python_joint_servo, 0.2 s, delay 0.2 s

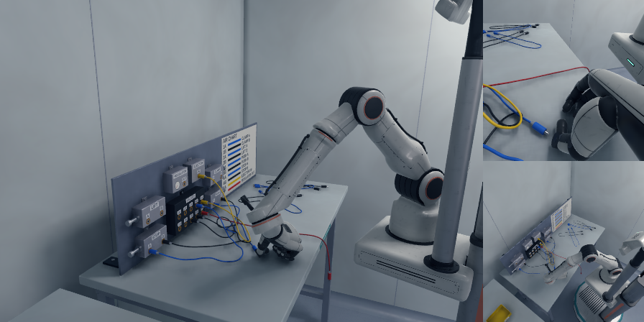R joints -60 38 103 -59 92 169, 425 300 847, 48 -15 -87, -30 -95 0, 6, tips 25 47 153, 25 88 155, 9 61 101, -14 57 90, -30 55 81. Torso joints 517. Base. Camera -225 1230 1471, 62 -74 -26, -77 -64 1
arm.servo_j([-1.056, 0.672, 1.790, -1.032, 1.606, 2.952])
arm.gripper.move(0.006)
arm.move_thumb(0.025, 0.047, 0.153)
arm.move_index(0.025, 0.088, 0.155)
arm.move_middle(0.009, 0.061, 0.101)
arm.move_ring(-0.014, 0.057, 0.090)
arm.move_little(-0.030, 0.055, 0.081)
torso.move(0.517)
base.move(0.000, 0.000, 0.000)

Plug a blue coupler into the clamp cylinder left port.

arm.servo_j([-1.057, 0.637, 1.795, -1.041, 1.639, 2.923])
arm.gripper.move(0.011)
arm.move_thumb(0.024, 0.043, 0.155)
arm.move_index(0.025, 0.090, 0.156)
arm.move_middle(0.009, 0.061, 0.105)
arm.move_ring(-0.014, 0.057, 0.094)
arm.move_little(-0.030, 0.055, 0.084)
